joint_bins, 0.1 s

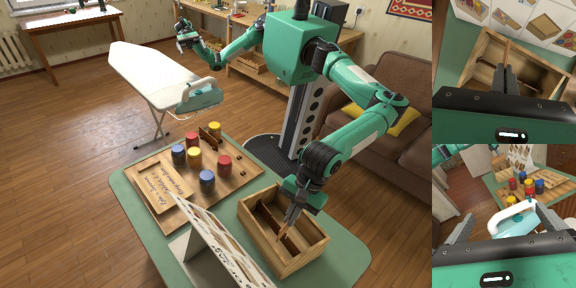R joints 40 30 -8 108 -75 86 -30, 557 -157 325, 4 96 -28, 99 -7 -10, 110. L joints 89 79 -86 65 -95 73 10, 589 780 183, 32 14 -94, 40 -92 0, 3. Torso joints 584. Base. Camera 916 1042 803, -28 -69 -67, -93 38 -1

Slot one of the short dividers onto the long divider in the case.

128 128 128 128 128 128 128 255 126 129 128 129 129 126 128 0 128 128 128 128
